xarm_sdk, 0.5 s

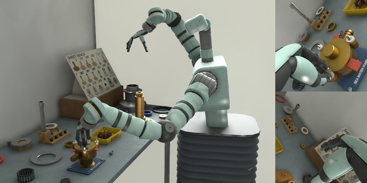R 404 1 442, 0 0 -100, 100 0 0, 81, tips 13 -10 103, 18 89 104, 3 90 105. L 523 512 121, 0 0 -100, -85 53 0, 10, tips 12 -25 105, 18 -45 106, 3 -49 106. Base. Camera 64 1647 667, 20 -95 -26, -98 -20 -1
right.set_servo_cartesian([403.7, 0.9, 442.0, 180.0, 0.0, 90.0])
right.set_gripper_position(850)
right.move_thumb(12.6, -10.3, 103.3)
right.move_index(17.8, 89.0, 104.3)
right.move_middle(3.4, 89.6, 105.3)
left.set_servo_cartesian([523.0, 511.7, 120.8, 179.7, -0.1, -122.1])
left.set_gripper_position(106)
left.move_thumb(12.2, -24.8, 104.9)
left.move_index(18.4, -45.5, 105.9)
left.move_middle(3.0, -49.5, 106.1)
base.move(0.0, 0.0, 0.0)

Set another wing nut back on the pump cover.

right.set_servo_cartesian([403.7, 1.0, 442.0, 180.0, 0.0, 90.0])
left.set_servo_cartesian([544.4, 472.9, 149.9, 180.0, 0.2, -118.3])
left.set_gripper_position(353)
left.move_thumb(12.2, -15.3, 104.4)
left.move_index(18.0, -61.9, 105.4)
left.move_middle(3.0, -62.6, 105.1)
base.move(0.0, 0.1, 0.0)
